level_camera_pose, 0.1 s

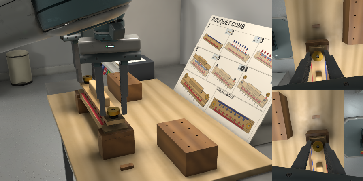R -62 313 718, 0 100 0, -99 0 -13, 37. L -156 314 967, 0 100 0, 90 0 43, 37. Camera 441, -1 35 94, 100 3 0
R484578430500600500401500487037 L461579492500600500590500543037

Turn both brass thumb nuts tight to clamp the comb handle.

R484578430500600500428500431037 L461578492500600500547500588037
